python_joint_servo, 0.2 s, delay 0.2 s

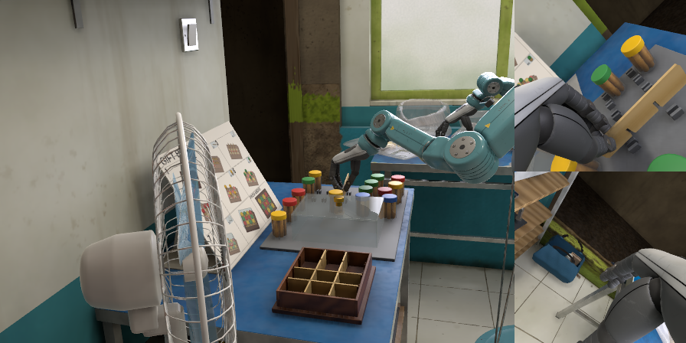R joints -26 42 16 144 32 -76 26, 316 -332 869, -6 0 -100, 100 0 -6, 96, tips 15 -12 123, 21 106 124, 4 106 125. L joints 44 25 -47 92 12 -72 50, 589 170 842, 9 1 -100, -99 -8 -9, 0, tips 15 -41 124, 21 -54 125, 4 -54 126. Torso joints 308. Base. Camera 222 1514 1300, 41 -87 -28, -91 -41 -6
right.servo_j([-0.452, 0.740, 0.281, 2.511, 0.555, -1.324, 0.452])
right.gripper.move(0.096)
right.move_thumb(0.015, -0.012, 0.123)
right.move_index(0.021, 0.106, 0.124)
right.move_middle(0.004, 0.106, 0.125)
left.servo_j([0.775, 0.444, -0.819, 1.605, 0.202, -1.263, 0.877])
left.gripper.move(0.000)
left.move_thumb(0.015, -0.041, 0.124)
left.move_index(0.021, -0.054, 0.125)
left.move_middle(0.004, -0.054, 0.126)
torso.move(0.308)
base.move(0.000, 0.000, 0.000)

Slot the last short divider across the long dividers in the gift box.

left.servo_j([0.848, 0.511, -0.756, 1.768, 0.284, -1.491, 0.912])
left.move_thumb(0.016, -0.053, 0.120)
left.move_index(0.021, -0.047, 0.122)
left.move_middle(0.005, -0.048, 0.123)
